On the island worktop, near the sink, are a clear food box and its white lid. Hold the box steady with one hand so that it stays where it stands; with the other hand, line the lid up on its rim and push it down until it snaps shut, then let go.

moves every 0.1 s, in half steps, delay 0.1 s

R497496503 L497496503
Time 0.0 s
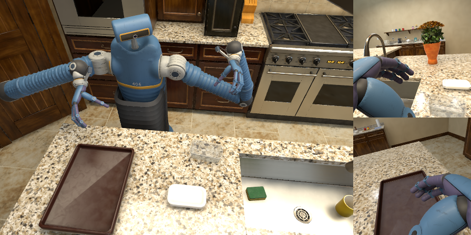C546 R406697443566562458441509420116t515473639i523611642m506611642r489611637e273710501 L556692487452568445456536582116t515527639i523389642m506389642r489389637e613777564

R499492504 L499492504
R499482504e506500496 L499482504e496494492
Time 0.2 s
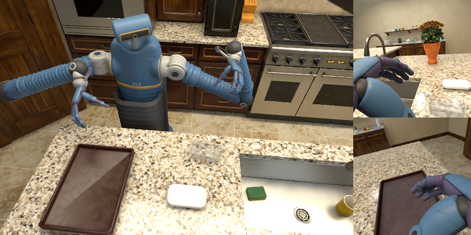C546 R406697443566562458441509420116t515473639i523611642m506611642r489611637e273710501 L556692487452568445456536582116t515527639i523389642m506389642r489389637e613777564

R499470504498500499500e508492496 L499470504498500499500e494486487
R498458506e506478500 L498460506e492474487
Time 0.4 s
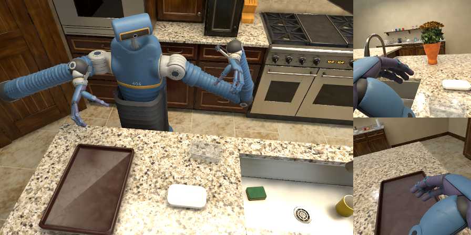C546 R406693443566562458441508420116t515473639i523611642m506611642r489611637e274709501 L556689487452567444456537582116t515527639i523389642m506389642r489389637e613775562

R498456506e506472500 L498454506e495466490
R499444504e508464501 L499444504e498454489
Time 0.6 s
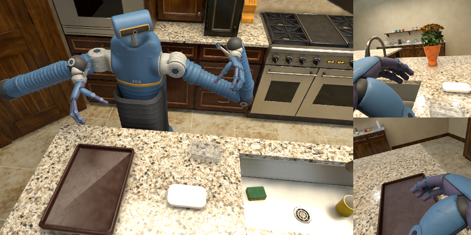C546 R406690443566562458441508420116t515473639i523611642m506611642r489611637e274708501 L556686488452567444456537582116t515527639i523389642m506389642r489389637e613773562

R497444501e508460501 L497442503e499452491
R497446501e506460502 L497446503e498454493
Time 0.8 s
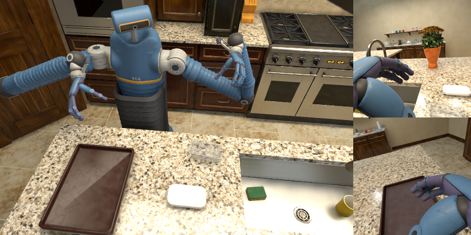C546 R406683443566562458441508420116t515473639i523611642m506611642r489611637e275701501 L556678488452567444456537582116t515527639i523389642m506389642r489389637e613765560

R497452501e505462504 L497452501e498460495
R499458504e503464503 L497456501e494466498
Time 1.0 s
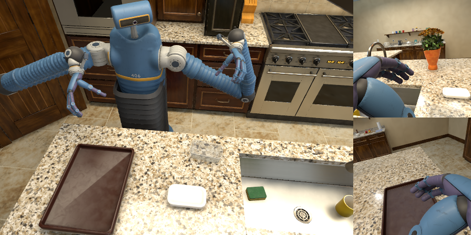C546 R406679443566562458441508420116t515473639i523611642m506611642r489611637e275699501 L556675488452567444456537582116t515527639i523389642m506389642r489389637e613763559

R499458504e503464503 L497456501e494466498
R497456501e503462503 L497454503e494464498
